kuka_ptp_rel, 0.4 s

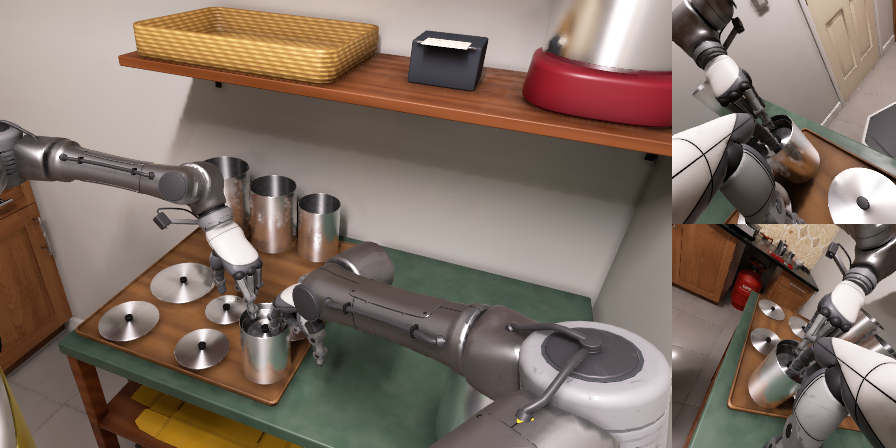R joints 91 33 -90 111 93 -36 -5, 512 126 122, 0 0 -100, -13 99 0, 57, tips 10 1 134, 16 101 135, 7 47 80, -11 43 72. L joints 43 84 -46 126 109 -55 -38, 492 288 121, -1 -1 -100, -13 99 -1, 57, tips 10 -1 134, 17 -102 135, 6 -47 80, -11 -43 71. Torso joints 749. Base. Camera 153 -344 733, 58 62 -52, 75 -66 5

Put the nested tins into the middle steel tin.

R: PTP_REL {A1 -0.91, A2 -0.43, A3 -0.56, A4 -0.45, A5 -1.07, A6 0.45, A7 -0.04}
R: GRIP(42.4)
R: SET_index({index_x 1.1, index_y -1.3, index_z 0.1})
L: PTP_REL {A1 -0.80, A2 -0.70, A3 -0.60, A4 -0.29, A5 -1.21, A6 0.62, A7 -0.25}
L: GRIP(42.0)
L: SET_index({index_x -0.4, index_y 0.0, index_z -0.9})
